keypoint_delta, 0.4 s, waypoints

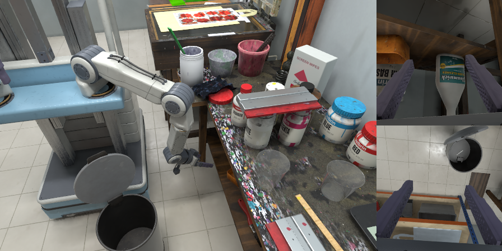R -469 277 466, 0 100 0, 98 0 18, 80. L 60 926 757, 59 69 42, -64 8 76, 80. Camera 1285, -1 67 74, 100 2 0

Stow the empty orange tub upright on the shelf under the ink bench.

done
